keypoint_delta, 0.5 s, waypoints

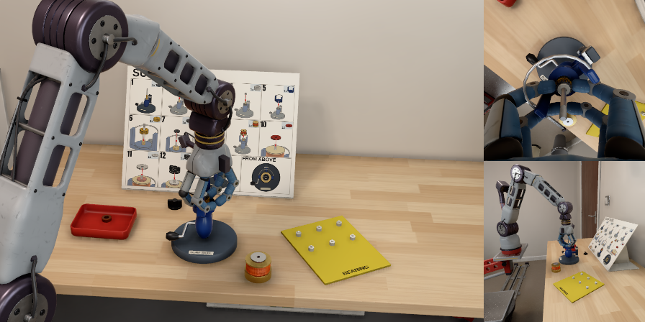R -57 841 1277, -1 100 1, 70 0 71, 19, tips 18 -18 131, 18 17 131, -18 9 128, -18 -9 128. Camera 952, 1 50 87, 100 -1 0

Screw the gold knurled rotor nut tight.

R480500496506500537494500463t500507497i500491497m500499500r500501500
